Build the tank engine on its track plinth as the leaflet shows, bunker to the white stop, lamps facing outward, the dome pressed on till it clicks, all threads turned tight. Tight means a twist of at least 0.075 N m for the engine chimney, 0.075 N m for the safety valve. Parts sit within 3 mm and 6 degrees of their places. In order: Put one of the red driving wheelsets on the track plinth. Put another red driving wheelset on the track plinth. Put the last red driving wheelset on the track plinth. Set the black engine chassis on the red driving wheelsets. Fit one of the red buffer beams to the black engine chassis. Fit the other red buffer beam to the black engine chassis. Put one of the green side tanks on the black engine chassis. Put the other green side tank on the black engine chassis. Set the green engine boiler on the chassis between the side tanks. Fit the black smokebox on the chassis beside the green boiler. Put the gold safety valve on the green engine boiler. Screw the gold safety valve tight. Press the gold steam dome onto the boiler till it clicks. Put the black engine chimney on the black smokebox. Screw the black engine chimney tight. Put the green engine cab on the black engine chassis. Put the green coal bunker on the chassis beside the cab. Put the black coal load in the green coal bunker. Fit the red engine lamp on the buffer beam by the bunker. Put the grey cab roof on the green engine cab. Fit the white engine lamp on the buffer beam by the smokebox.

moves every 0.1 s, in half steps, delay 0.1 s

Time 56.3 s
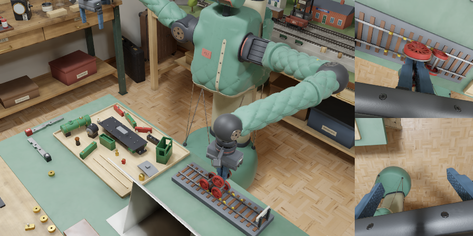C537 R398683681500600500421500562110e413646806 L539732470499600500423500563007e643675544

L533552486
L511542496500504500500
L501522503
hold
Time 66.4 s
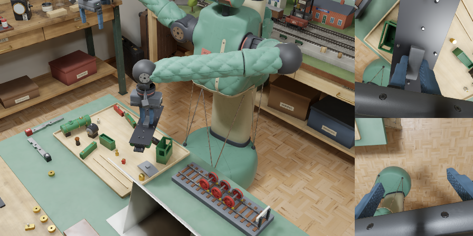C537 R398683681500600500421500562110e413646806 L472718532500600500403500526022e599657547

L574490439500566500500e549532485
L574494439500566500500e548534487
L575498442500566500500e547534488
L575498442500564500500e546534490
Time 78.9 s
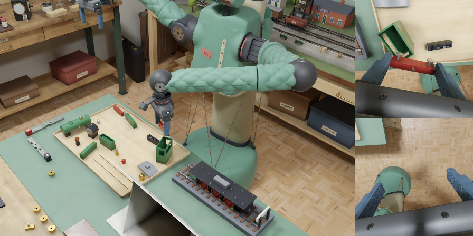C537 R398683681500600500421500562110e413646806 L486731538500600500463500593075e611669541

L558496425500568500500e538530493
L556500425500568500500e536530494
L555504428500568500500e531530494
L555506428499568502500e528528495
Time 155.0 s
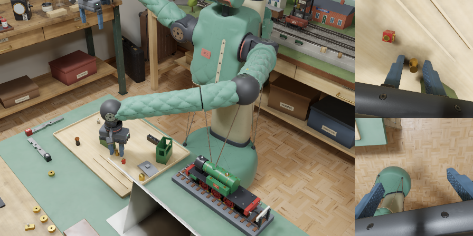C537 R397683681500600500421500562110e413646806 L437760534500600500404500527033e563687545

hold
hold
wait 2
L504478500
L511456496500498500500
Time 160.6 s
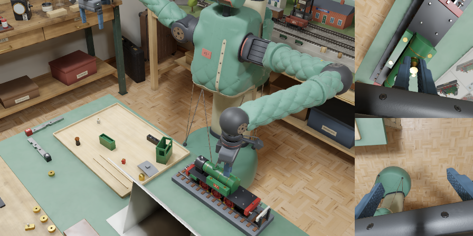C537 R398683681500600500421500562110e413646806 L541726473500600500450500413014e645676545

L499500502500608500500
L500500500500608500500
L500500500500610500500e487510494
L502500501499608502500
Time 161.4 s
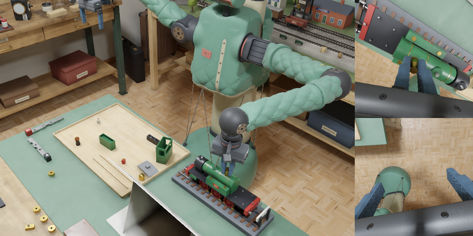C537 R398683681500600500421500562110e413646806 L540726473500600500417500556014e645681543

L501500503499608502500
L501500503499608502500e489506495
L501500503500610500500
L500500504500610500500
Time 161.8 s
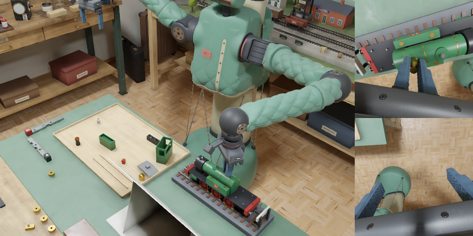C537 R398683681500600500421500562110e413646806 L540726473500600500483500598014e645682543

L501500503500608500500
L501500503500606500500e489508495
L501500503499608502500
L501500503499608502500
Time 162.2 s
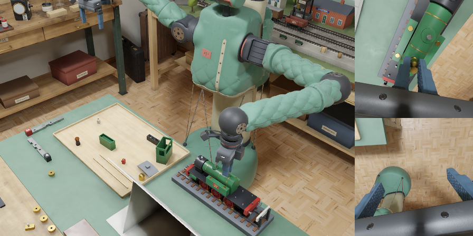C537 R398683681500600500421500562110e413646806 L540726473500600500560500580014e645684543

L504500502500608500500e487510494
L504500502500608500500
L504500502500608500500
L502500501500598500500e485508493
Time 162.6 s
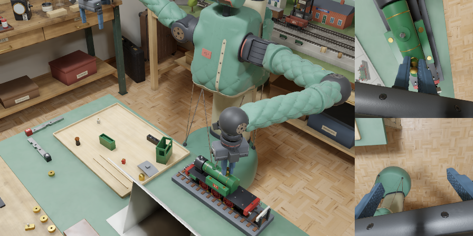C537 R398683681500600500421500562110e413646806 L540726473500600500599500511014e646686542

L502500501500584500500
L504500502500550500500
L503500503500516500500
hold
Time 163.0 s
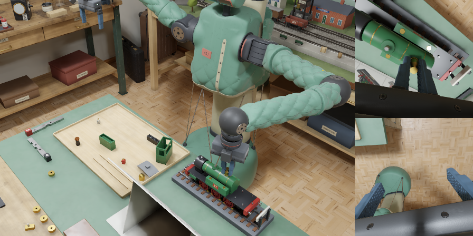C537 R398683681500600500421500562110e413646806 L540726473500600500589500454014e646687542

L502500501500500500500
hold
L501498503
hold
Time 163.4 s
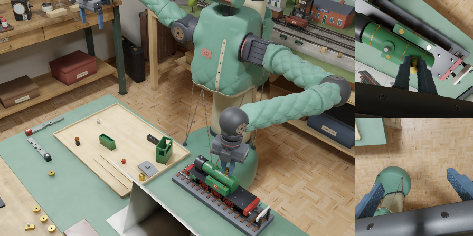C537 R398683681500600500421500562110e413646806 L540726473500600500588500453014e646687542

hold
hold
L501496503500500500500
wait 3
L501496503500500500513
hold
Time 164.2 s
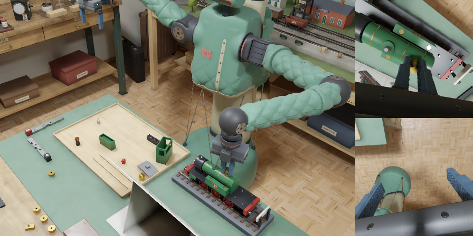C537 R398683681500600500421500562110e413646806 L540726473500600500588500453014e646687542

hold
L502498501
L502498501
L502498501500476500500
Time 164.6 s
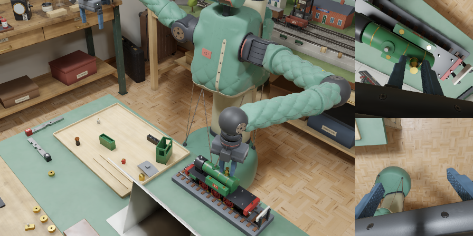C537 R398683681500600500421500562110e413646806 L540726473500600500588500453027e646687542

L502498501500442500500
L501500503500416500500
L501498503500400500500e489492499
L501496503500392500500
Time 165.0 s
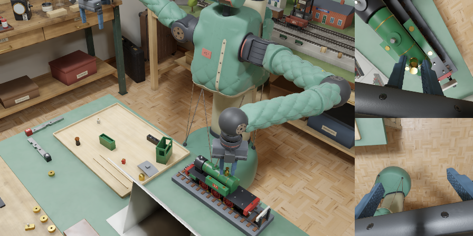C537 R398683681500600500421500562110e413646806 L540727473500600500600500498027e645687542

L500494500500392500500
L500498500500390500500
L500498500500392500500e487492499
L501498503500392500500
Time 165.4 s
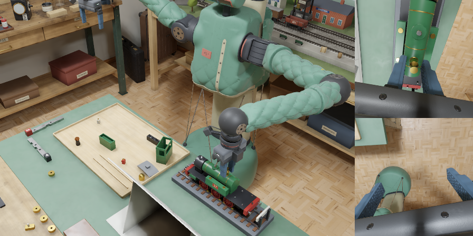C537 R398683681500600500421500562110e413646806 L540727473500600501569500572027e645686542

L501496503500390500500
L502498501500392500500
L500498500498392499500e486490498
L502496501498390499500
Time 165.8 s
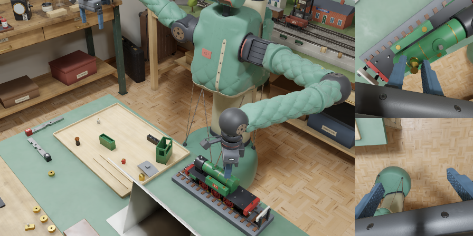C537 R398683681500600500421500562110e413646806 L540727473500600501495499600027e645684542

L501494503500388500500
L502496501500390500500e486494498
L502498501500392500500
L502496501500392500500
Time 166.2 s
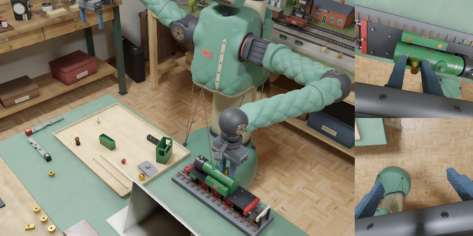C537 R398683681500600500421500562110e413646806 L540726473500600500423500563027e645682543

L502498501500390500500e487492499
L502498501500392500500
L503496503500390500500
L504496502500392500500e487490499
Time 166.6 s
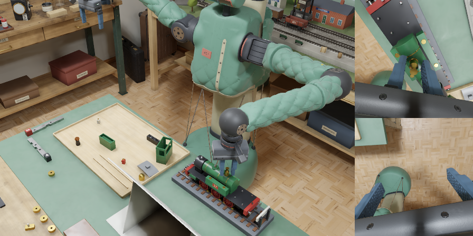C537 R398683681500600500421500562110e413646806 L540727472500600500400500497027e645680543

L504496502500390500500
L501494503500390500500
L501494503500392500500e483488499
L499494502500398500500
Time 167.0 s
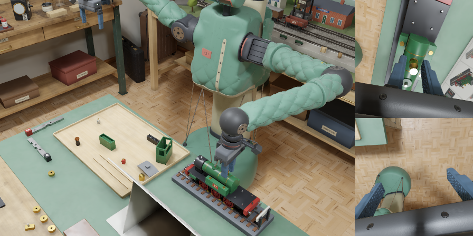C537 R398683681500600500421500562110e413646806 L540726473500600500434500425027e646678544

L501494503500408500473
L502496501500436500500
L502496501500470500500
hold
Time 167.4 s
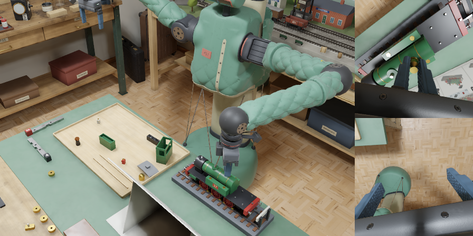C537 R398683681500600500421500562110e413646806 L540726473500600500496500400014e645676545

hold
L501498503500522500500
L501498503500558500500e485506493
L502498501500586500500
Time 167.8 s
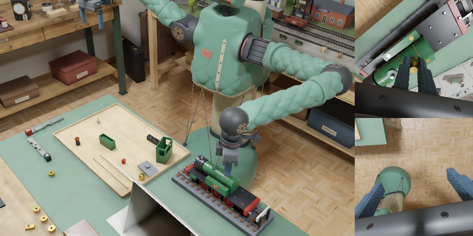C537 R398683681500600500421500562110e413646806 L540726473500600500485500401014e645676544

L504498502500602500500
L504498502500604500500e489508495
L501498503500608500500
L501498503500610500500
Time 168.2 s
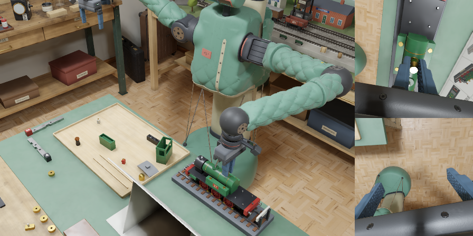C537 R398683681500600500421500562110e413646806 L540726473500600500421500439014e645678544

L501498503500608500500
L501498503500610500500e487508494
L501498503500608500500
L501498503500610500500
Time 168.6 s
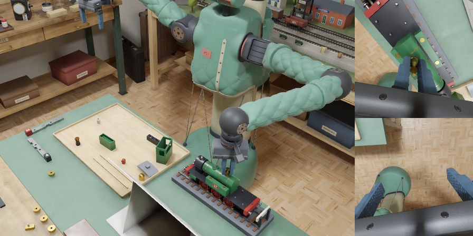C537 R398683681500600500421500562110e413646806 L540726473500600500400500506014e645680543

L503498503500608500500
L504498502500610500500e487508494
L502498501500610500500
L501498503500612500500
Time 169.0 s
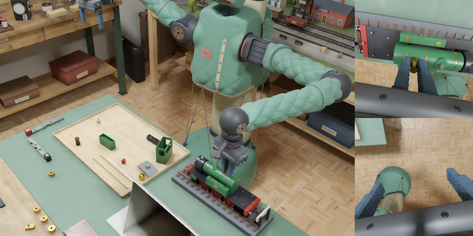C537 R398683681500600500421500562110e413646806 L540726472500600500445500583014e646682543

L501498503500608500500e485510493
L501498503500608500500
L501498503500610500500e485510493
L501498503502612501500
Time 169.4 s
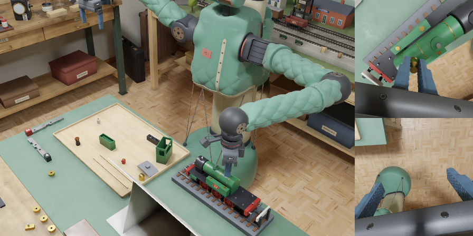C537 R398683681500600500421500562110e413646806 L540726473500600500523500597014e645684543

L502498501502610501500e488506497
L502498501499606502500
L501498503499610502500
L501498503500610500500e487508494
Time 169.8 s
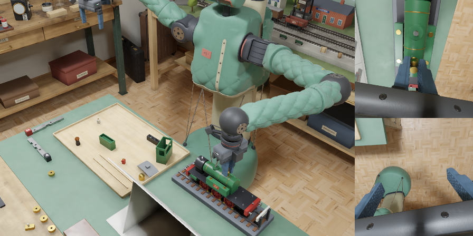C537 R398683681500600500421500562110e413646806 L540726473500600500582500558014e646685542

L502498501500610500500
L502498501500602500500
L502498501500594500500
L501498503499564502500e490500498
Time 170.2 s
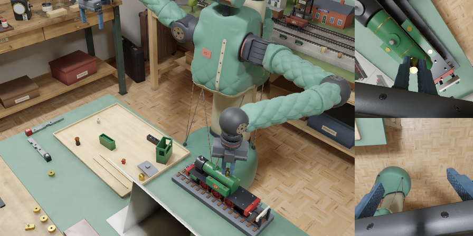C537 R398683681500600500421500562110e413646806 L540726473500600500596500473014e645687542

L501498503499530502500
L501498503500506500500
hold
hold
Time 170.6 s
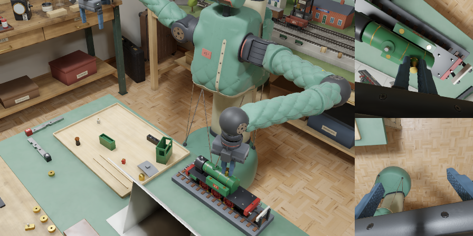C537 R398683681500600500421500562110e413646806 L540726473500600500588500453014e646687542

L502498501500500500510
hold
hold
hold
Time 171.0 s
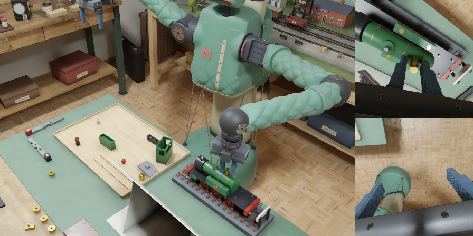C537 R398683681500600500421500562110e413646806 L540726473500600500588500453024e645687542

L501496503500498500500
L501496503500472500500
L501498503500436500500
L502498501500410500500
L502496501500396500500
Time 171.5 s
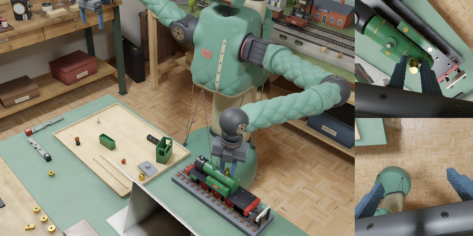C537 R398683681500600500421500562110e413646806 L540726473500600500597500474024e645687542

L501496503500392500500e486494496
L501496503500390500500
L501496503500390500500e487490499
L502498501500392500500
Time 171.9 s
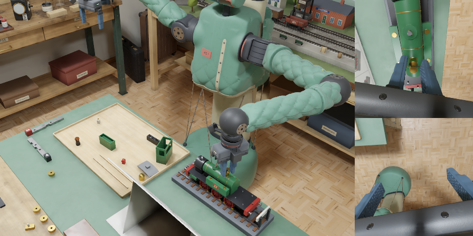C537 R398683681500600500421500562110e413646806 L540726473500600501586500551024e645686542

L500496500500392500500
L499496502500390500500e487492499
L501498503500390500500
L501496503498390499500
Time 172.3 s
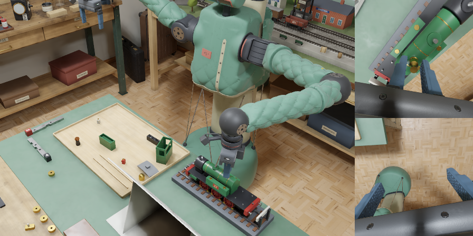C537 R398683681500600500421500562110e413646806 L540726473500600501521499598024e645684543

L501496503498390499500
L501496503500392500500e487490499
L502498501500392500500
L502496501500390500500
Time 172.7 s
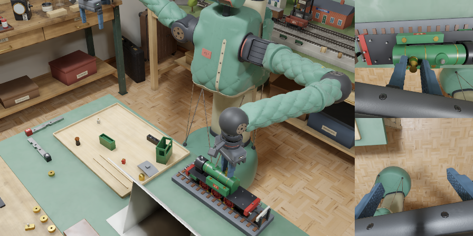C537 R398683681500600500421500562110e413646806 L540726473500600500451500587024e646682543

L501498503500392500500e486494498
L501498503500390500500
L501496503500392500500
L502496501500390500500e486490498
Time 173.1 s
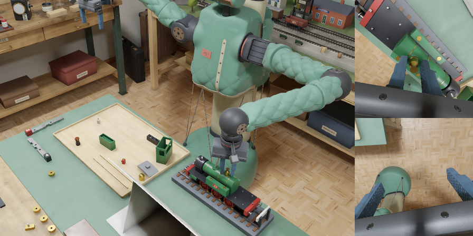C537 R398683681500600500421500562110e413646806 L540726473500600500401500514024e645681543

L502496501500390500500
L501496503500392500500
L501498503500392500500e484492497
L502496501500392500500
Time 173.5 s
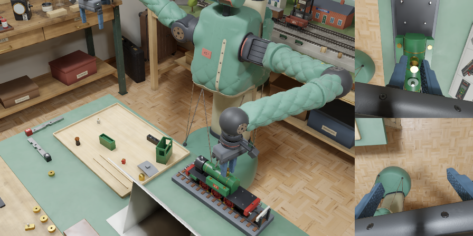C537 R398683681500600500421500562110e413646806 L540726473500600500423500436024e645679544

L501494503500400500500
L501496503500410500476e485488500
L502498501500440500500
L502496501
